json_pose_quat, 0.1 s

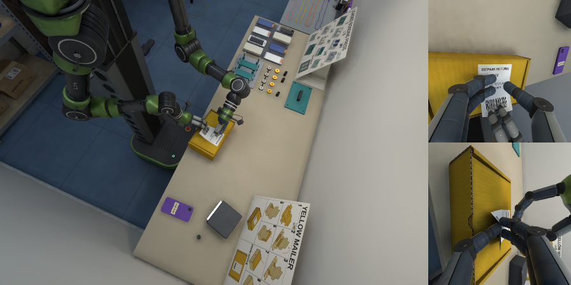R 381 -99 957, 84 19 -51, 52 1 85, 0, tips 0 -5 145, 12 8 146, -12 7 146. L 461 -102 972, -5 -40 -92, -12 -91 40, 12, tips 0 15 145, 12 -14 147, -12 -13 146. Base. Camera 538 -509 1887, -8 36 -93, 92 39 8
{"right": {"position": [0.381, -0.099, 0.957], "rotation": [0.286, 0.576, 0.651, 0.402], "gripper": 0.000, "thumb": [0.000, -0.005, 0.145], "index": [0.012, 0.008, 0.146], "middle": [-0.012, 0.007, 0.146]}, "left": {"position": [0.461, -0.102, 0.972], "rotation": [0.205, 0.977, -0.064, -0.014], "gripper": 0.012, "thumb": [0.000, 0.015, 0.145], "index": [0.012, -0.014, 0.147], "middle": [-0.012, -0.013, 0.146]}, "base": [0.000, 0.000, 0.000]}

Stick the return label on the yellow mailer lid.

{"right": {"position": [0.380, -0.099, 0.953], "rotation": [0.266, 0.585, 0.659, 0.391], "thumb": [0.000, 0.003, 0.142], "index": [0.012, -0.001, 0.143], "middle": [-0.012, -0.002, 0.142]}, "left": {"position": [0.460, -0.112, 0.955], "rotation": [0.207, 0.976, -0.064, -0.012], "gripper": 0.011, "thumb": [0.000, 0.015, 0.146], "middle": [-0.012, -0.015, 0.146]}}
